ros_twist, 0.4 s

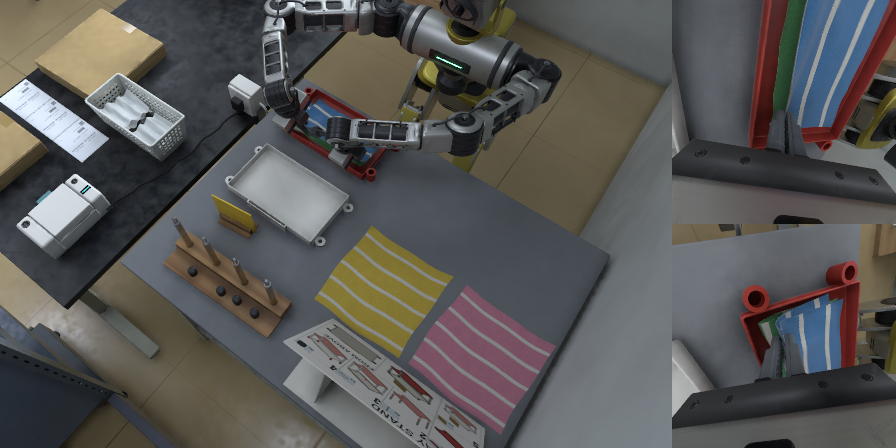R 378 -301 34, -36 3 -93, -93 6 36, 7. L 392 -110 34, -36 3 -93, -93 7 37, 2. Base. Camera 1106 288 1236, -38 -25 -89, -54 84 -1

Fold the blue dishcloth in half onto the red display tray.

right_twist: {linear: {x: 0.005, y: -0.002, z: -0.004}, angular: {x: 0.00, y: 0.03, z: 0.00}}
right_gripper: {position: 0.007}
left_twist: {linear: {x: 0.005, y: -0.002, z: -0.005}, angular: {x: -0.01, y: 0.02, z: 0.00}}
left_gripper: {position: 0.000}
cmd_vel: {linear: {x: 0.000, y: 0.000}, angular: {z: 0.000}}
